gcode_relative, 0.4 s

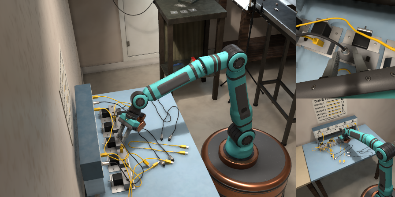R 849 68 65, 56 25 -79, 40 -92 -1, 32. Base. Camera 1072 1379 1283, -23 -77 -59, -95 31 -4

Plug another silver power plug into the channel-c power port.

G91 G1 X-5.0 Y-1.2 Z15.8 A0.2 B-0.4 C0.5 S32.3
